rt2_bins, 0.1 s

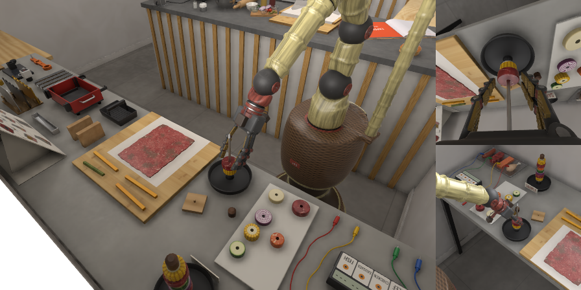R 616 5 105, 53 0 -85, -1 100 0, 64. Base. Camera 1024 493 759, -43 -59 -68, -78 62 -4

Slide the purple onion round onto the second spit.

0 126 128 129 128 128 128 131 128 128 128
